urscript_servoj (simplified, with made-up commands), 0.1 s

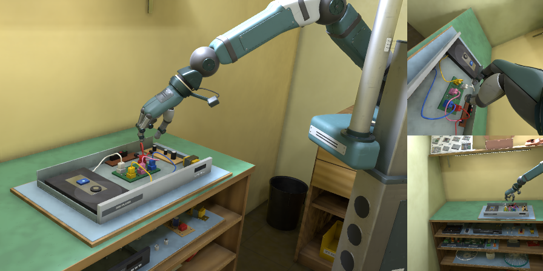R joints -89 45 79 15 -29, 71 707 131, 30 13 -95, -38 92 1, 17, tips 15 24 124, 15 69 125, 6 43 74. Torso joints 618. Base. Camera -882 891 490, 89 -31 -33, -29 -95 10
servoj([-1.5601, 0.7773, 1.3787, 0.2660, -0.5146])
rq_move(210)
set_thumb([0.015, 0.024, 0.124])
set_index([0.015, 0.069, 0.125])
set_middle([0.006, 0.043, 0.074])
set_torso([0.618])
set_base([0.000, 0.000, 0.0000])

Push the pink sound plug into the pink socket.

servoj([-1.5528, 0.7548, 1.3323, 0.3705, -0.4239])
rq_move(209)
set_base([0.000, 0.000, 0.0002])
